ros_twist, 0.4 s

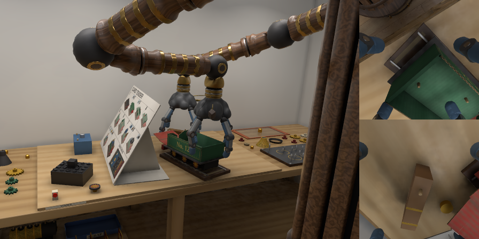R 782 52 79, 0 0 -100, -25 97 0, 195, tips 0 -107 179, 107 0 179, -1 107 179, -107 0 179. L 467 79 113, 0 0 -100, -26 97 0, 140, tips 0 80 179, 80 0 179, 0 -79 179, -80 0 179. Base. Camera -449 611 479, 88 -39 -25, -40 -92 5

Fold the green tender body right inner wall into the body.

right_twist: {linear: {x: -0.040, y: -0.011, z: 0.087}, angular: {x: 0.00, y: 0.00, z: 0.00}}
right_gripper: {position: 0.195}
right_thumb: {thumb_x: 0.000, thumb_y: 0.000, thumb_z: 0.000}
right_index: {index_x: 0.000, index_y: 0.000, index_z: 0.000}
right_middle: {middle_x: 0.000, middle_y: 0.000, middle_z: 0.000}
right_ring: {ring_x: 0.000, ring_y: 0.000, ring_z: 0.000}
left_twist: {linear: {x: 0.000, y: 0.000, z: 0.000}, angular: {x: 0.00, y: 0.00, z: 0.00}}
left_gripper: {position: 0.117}
left_thumb: {thumb_x: 0.000, thumb_y: -0.034, thumb_z: 0.000}
left_index: {index_x: -0.031, index_y: 0.000, index_z: 0.000}
left_middle: {middle_x: 0.000, middle_y: 0.031, middle_z: 0.000}
left_ring: {ring_x: 0.031, ring_y: 0.000, ring_z: 0.000}
cmd_vel: {linear: {x: 0.000, y: 0.000}, angular: {z: 0.000}}
